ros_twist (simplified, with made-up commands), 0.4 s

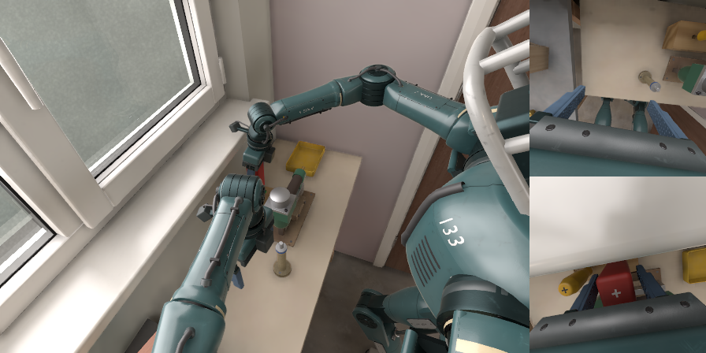R 586 -155 183, 18 2 -98, 14 -99 0, 64. L 418 120 245, 0 0 -100, 0 -100 0, 110. Base. Camera 203 372 817, 39 -59 -71, -87 -50 -7

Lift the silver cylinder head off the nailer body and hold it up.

right_twist: {linear: {x: 0.002, y: -0.001, z: 0.109}, angular: {x: 0.00, y: 0.00, z: 0.00}}
right_gripper: {position: 0.064}
left_twist: {linear: {x: 0.009, y: -0.030, z: -0.003}, angular: {x: 0.00, y: 0.00, z: 0.02}}
left_gripper: {position: 0.076}
cmd_vel: {linear: {x: 0.000, y: 0.000}, angular: {z: 0.000}}
